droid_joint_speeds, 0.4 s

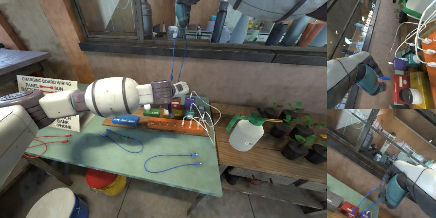R joints 136 29 -81 100 56 -86 70, 813 16 495, 30 0 -95, 95 0 30, 0, tips 24 48 134, 28 64 136, 9 55 80. L joints 104 40 -82 116 17 -62 25, 803 22 198, 67 25 -70, -55 80 -25, 7, tips 21 -38 153, 23 -78 155, 9 -54 93. Torso joints 407. Base. Camera 230 12 586, 75 10 -66, 14 -99 0

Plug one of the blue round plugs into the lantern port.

[0.00, 0.00, 0.00, 0.00, 0.00, 0.00, 0.00, 1.00, 0.000, 0.000, 0.000, 0.000, 0.000, 0.000, 0.000, 0.000, 0.000, 0.00, -0.01, 0.00, -0.02, 0.00, 0.00, 0.00, 1.00, 0.000, -0.005, 0.000, 0.003, 0.008, 0.000, 0.000, 0.000, 0.000, 0.000, 0.000, 0.000, 0.000]
